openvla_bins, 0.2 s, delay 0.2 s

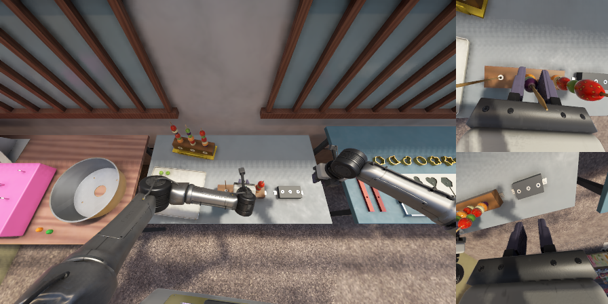R 381 111 638, 0 43 90, 99 9 -4, 24. L 75 156 752, 6 -22 97, 100 8 -4, 25. Base. Head 6 64. Camera 941, 0 -43 -90

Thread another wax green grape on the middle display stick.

128 128 128 128 128 128 66 127 129 128 128 128 128 97 128 128 128 128 128
